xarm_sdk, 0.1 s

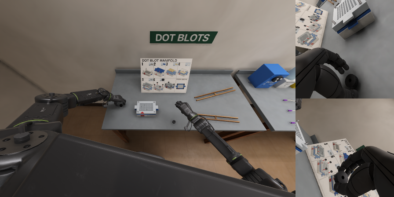R 512 -119 124, 66 32 -68, 36 66 66, 17, tips 13 23 104, 20 53 105, 5 53 105, -9 36 47, -18 35 43. L 480 332 25, 0 0 -100, -53 85 0, 41, tips 13 -12 105, 20 -66 106, 5 -66 105, -8 -33 55, -18 -33 50. Base. Camera 123 16 749, 54 12 -83, 22 -98 0
right.set_servo_cartesian([512.3, -119.5, 124.4, 135.9, 18.6, 134.2])
right.set_gripper_position(184)
right.move_thumb(13.2, 23.0, 104.2)
right.move_index(19.9, 53.2, 104.9)
right.move_middle(5.3, 52.7, 104.7)
right.move_ring(-8.8, 35.7, 46.8)
right.move_little(-18.3, 35.0, 42.9)
left.set_servo_cartesian([480.0, 331.8, 24.6, -179.8, -0.2, -148.2])
left.set_gripper_position(435)
left.move_thumb(12.7, -12.4, 104.7)
left.move_index(19.5, -66.2, 105.5)
left.move_middle(5.4, -66.2, 105.3)
left.move_ring(-8.2, -33.4, 55.5)
left.move_little(-18.1, -32.9, 50.1)
base.move(0.0, 0.0, 0.0)

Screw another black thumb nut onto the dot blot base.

right.set_servo_cartesian([512.0, -119.5, 124.5, 135.9, 18.6, 134.2])
right.set_gripper_position(26)
right.move_thumb(14.4, 34.1, 101.2)
right.move_index(18.7, 45.6, 102.3)
right.move_middle(4.9, 49.4, 103.0)
right.move_ring(-8.5, 35.5, 46.9)
right.move_little(-17.8, 34.2, 43.1)
left.set_servo_cartesian([480.0, 332.4, 15.4, -179.9, 0.0, -148.1])
left.set_gripper_position(323)
left.move_thumb(12.7, -18.3, 104.7)
left.move_index(19.5, -61.0, 105.5)
left.move_middle(5.4, -61.0, 105.3)
left.move_ring(-8.2, -33.5, 54.8)
left.move_little(-17.7, -32.9, 50.7)
base.move(0.3, -0.2, 0.0)
